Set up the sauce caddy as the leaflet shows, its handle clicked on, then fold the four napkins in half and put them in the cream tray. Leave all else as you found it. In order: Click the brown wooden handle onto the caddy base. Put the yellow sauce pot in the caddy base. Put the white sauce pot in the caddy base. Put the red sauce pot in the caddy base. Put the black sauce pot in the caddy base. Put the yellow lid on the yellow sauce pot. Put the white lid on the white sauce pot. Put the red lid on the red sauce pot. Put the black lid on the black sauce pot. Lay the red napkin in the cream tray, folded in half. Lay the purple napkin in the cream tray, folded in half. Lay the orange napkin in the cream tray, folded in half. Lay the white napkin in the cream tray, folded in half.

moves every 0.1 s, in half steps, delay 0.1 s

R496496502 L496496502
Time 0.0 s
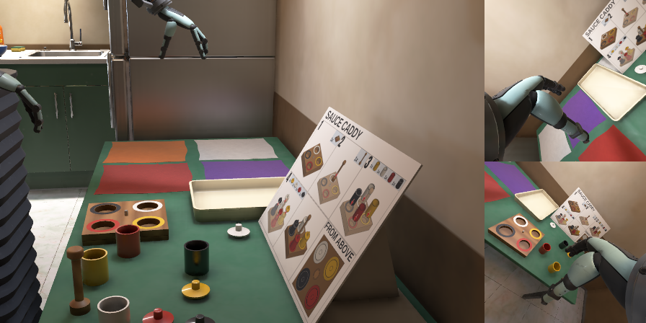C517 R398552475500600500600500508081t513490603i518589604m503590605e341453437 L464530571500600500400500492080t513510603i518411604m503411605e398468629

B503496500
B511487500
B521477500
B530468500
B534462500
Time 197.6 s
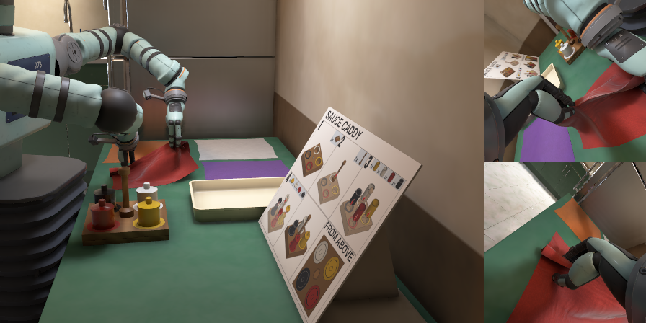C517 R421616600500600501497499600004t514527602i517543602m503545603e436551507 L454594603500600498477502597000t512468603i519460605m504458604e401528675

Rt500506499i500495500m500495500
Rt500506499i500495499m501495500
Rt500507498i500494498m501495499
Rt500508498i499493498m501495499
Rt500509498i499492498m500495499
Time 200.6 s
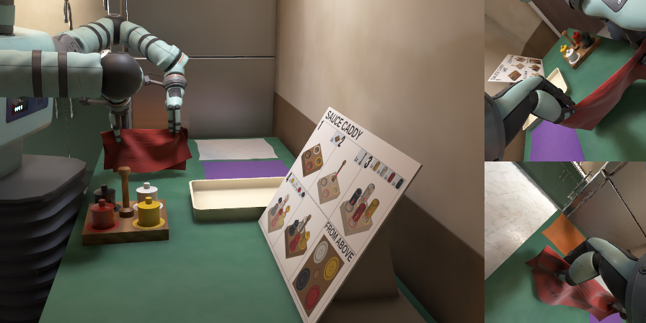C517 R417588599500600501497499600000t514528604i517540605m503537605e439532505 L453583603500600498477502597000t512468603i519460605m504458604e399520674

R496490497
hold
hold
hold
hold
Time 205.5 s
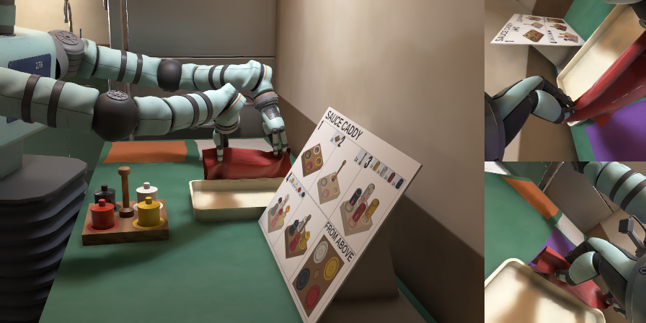C517 R487594569498599515500485599000t514528604i517539605m503537605e439550488 L524592574518598512461495592000t512468603i519460605m504458604e448551631

R501516471 L500516471
R501514473 L501514475
R500514476 L501516475
R500514476 L501516475
R501512475 L500514476
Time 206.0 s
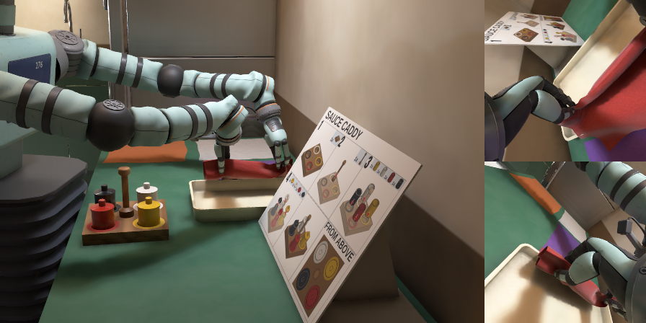C517 R489600562498599515500485599000t514528604i517539605m503537605e439554483 L525598567518598512461496592000t512468603i519460605m504458604e449554624

R501512475 L500514476
R501514473 L501514475
R501512473 L501514475
R500512476 L500514476
R500512476 L500514476
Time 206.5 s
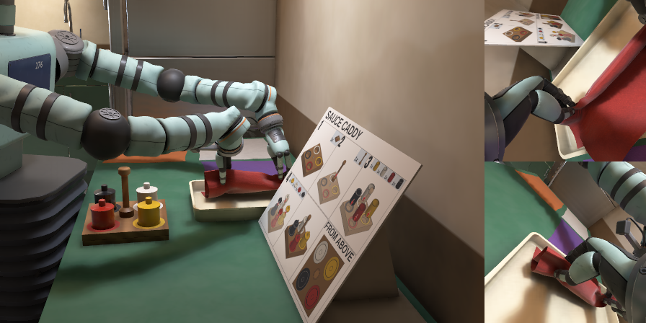C517 R490605555498599515500485599000t514528604i517539605m503537605e437557479 L526604560518598512462496592000t512468603i519460605m504458604e450556618

R501512475 L501514475
R501512475 L501514473
R501512473 L501512473
R501510473 L501512475
R501510473 L501512473
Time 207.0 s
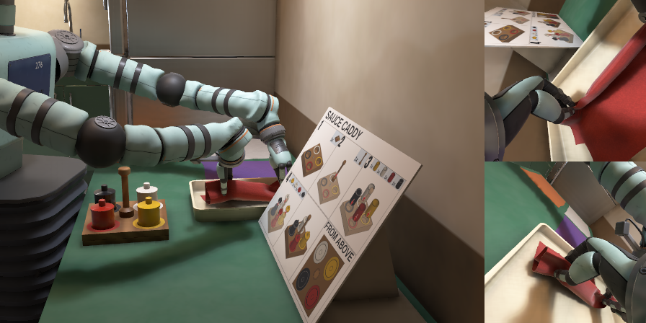C517 R491609548498599515500485599000t514528604i517539605m503537605e436559476 L528609553518598512461496592000t512468603i519460605m504458604e451558610

R502510472 L501510473
R502510472 L501508473
R501508475 L500506476
R499506480 L499504480
R498504486 L498502486
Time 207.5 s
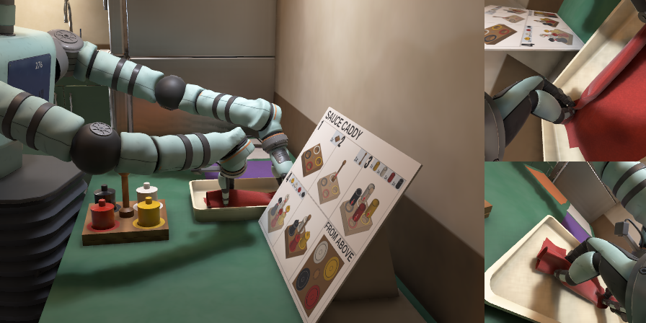C517 R492612541498599515500485599000t514528604i517539605m503537605e435561473 L529612546518598512462496592000t512468603i519460605m504458604e452558602

R498500492 L497500493
hold
hold
hold
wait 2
R496494502 L495496503
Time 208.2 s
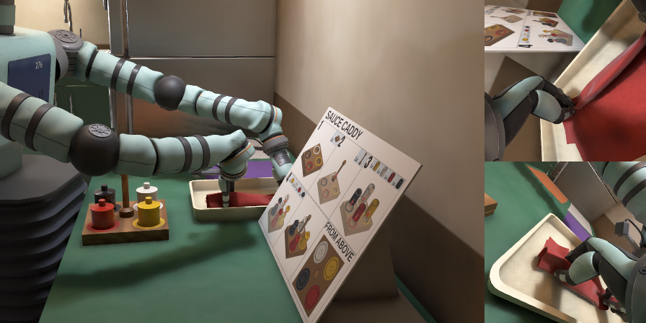C517 R492612540498599515500485599000t514528604i517539605m503537605e435561472 L529612546518598512461496592000t512468603i519460605m504458604e452558601

hold
R496496500
hold
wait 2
Rt500507498i500499499m500504500 Lt501496499i498502499m500496501
Rt499492500i501517502m499518501 Lt501510501i500486502m500484502
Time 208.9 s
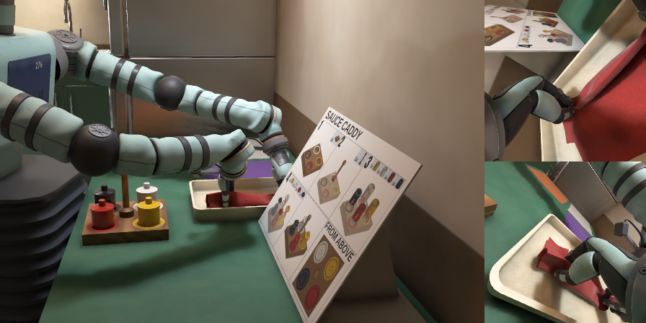C517 R492612541498599515500485599000t514528604i517540605m503538605e435561472 L528612546518598512461496592000t512468603i519459605m504457604e452558601

Rt499481500i501528501m499530501 Lt501520502i500476501m500480502
Rt499478501i500526501m500526501 Lt501523502i500474500m500479501
Rt499485500i500519499m501516499 Lt500515501m500486500
Rt500493500m501509499
hold
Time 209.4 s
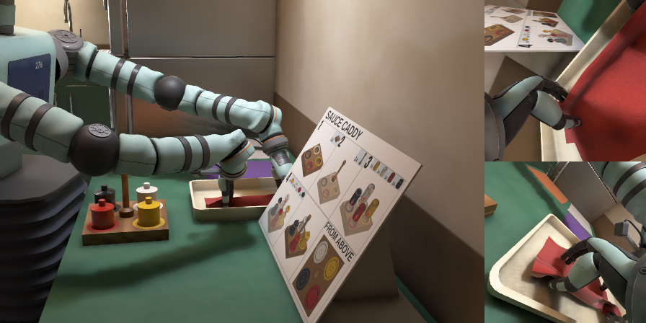C517 R492612541498599515500485599047t513509604i518569605m503568605e435561472 L528612546518598512461496592044t513489605i518432605m503433606e452558601

hold
hold
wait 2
R497494495 L496492497
R498488490 L497488493
R498482486 L497484488
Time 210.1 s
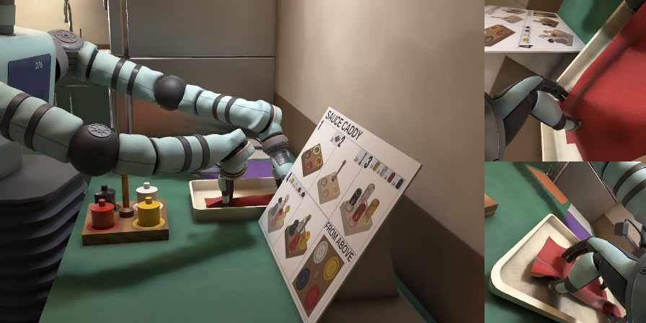C517 R492611540498599515500485599051t513508604i518571605m503571605e435561471 L529611545518598512461496592046t513490605i518431605m503432605e452558601

R499478480e502486486 L497480488
R499470479 L496472491
R498464481 L497466493
R495460489 L494462496
R491458495 L490460502
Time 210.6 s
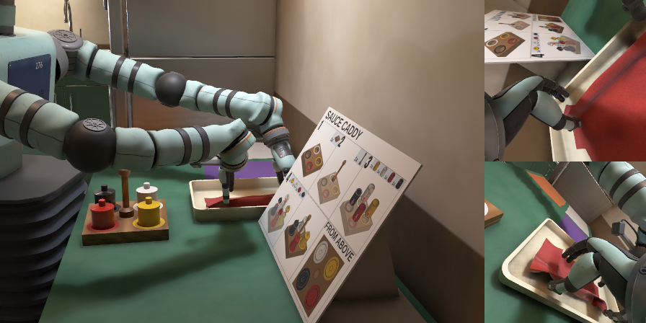C517 R492603535498599515500485599051t513508604i518571605m503571605e435557465 L528604543518598512461496592046t513490605i518431605m503432605e453555601

R487460502 L486460509e505482520
R486462507 L483460510e505482524
R486464507 L483464510
R487470506 L486470509
R491476504 L490476507
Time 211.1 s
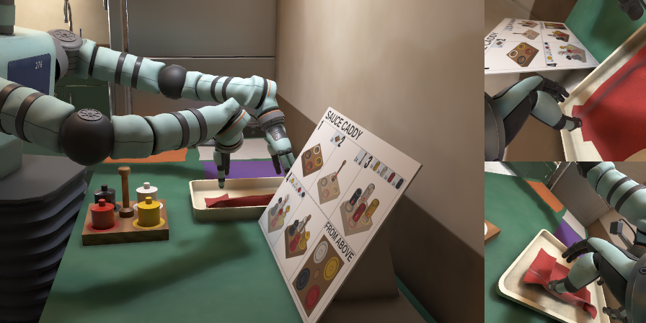C517 R489593536498599515500485599051t513508604i518571605m503571605e435552462 L525594545519597512461496592046t513490605i518431605m503432605e454551608

R493484503 L491484504
R494490501 L495490503
L496494502
hold
hold
hold
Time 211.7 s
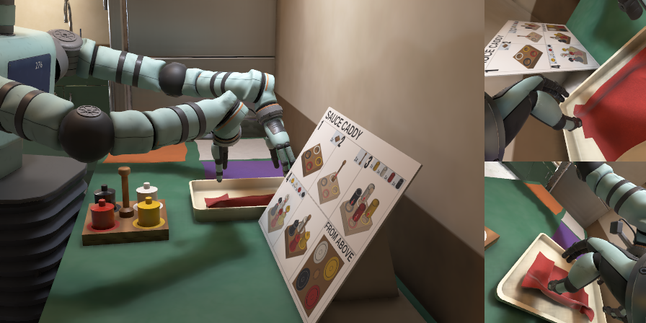C517 R488592536498599515500485599051t513508604i518571605m503571605e435551461 L525593546518598512461496592046t513490605i518431605m503432605e454550610

Lt513494500i500492499m500496501
Lt536475494i501476495m500484502
Lt545455481i503458485m500460495
Lt533442466i504458479m500447482
Lt505443461i503471481m500457480
Lt489460471
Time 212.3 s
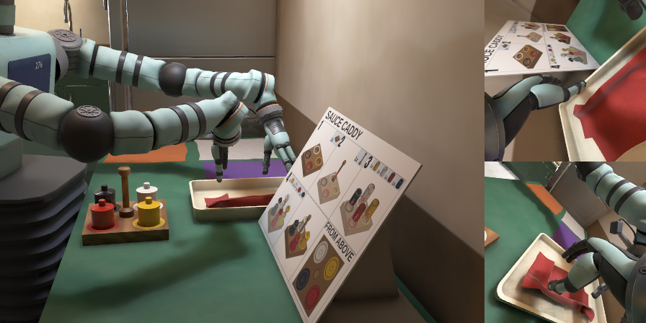C517 R488592536498599515500485599051t513508604i518571605m503571605e435551461 L525593546518598512461496592034t559427571i522383585m503376591e454550610

Lt488479484i501497497m500496496
Lt495496498i501503504m500507506
Lt495505508i501512511m500544518
Lt491513514i502517513m501582499
Lt482517514i502517512m501582465
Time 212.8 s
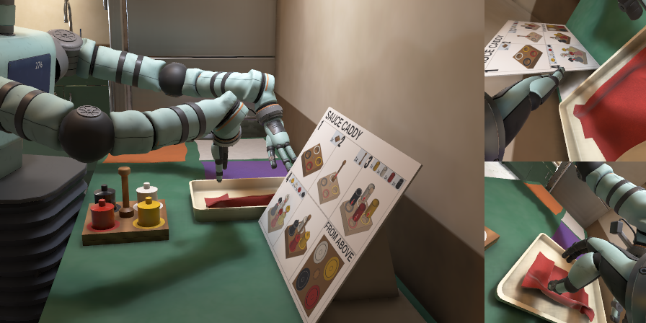C517 R488592537498599515500485599051t513508604i518571605m503571605e435551461 L525593546518598512461496592004t547419570i523391593m504415606e454550610

Lt483515511i502512507m501552451
Lt487508504i501508504
Lt493502499i500508503
Lt497502501m500500494
R496496502t500498500i500502500m500502500 Lt499502500m500499496
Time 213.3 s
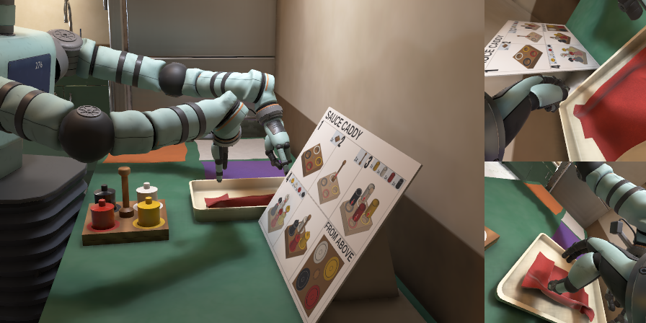C517 R488592537498599515500485599051t513508604i518571605m503571605e435551461 L525593546518598512461496592000t528433579i525407601m504467556e454550610

R490496507t500492500i500508500m500508500 L495496504500498500500t501503501
R482494513t500487500i500513500m500513500 L494496510499494503500t500501500
R472490520499500498500t500484499i500516499m500517500 L493496517500488504500m500500499
R465488528497498499500 L492496521500486504500t499500500
R456486534496498500500 L492496526498484505500
